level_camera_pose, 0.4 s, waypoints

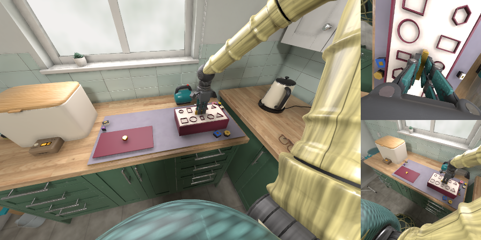R 127 462 597, 0 100 0, -21 0 98, 12. Base. Head -20 42. Camera 582, 0 67 74, 100 0 0
R532615399500600500479500598012 B500500500 E500500

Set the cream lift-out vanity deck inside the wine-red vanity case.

R532618399500600500479500598000
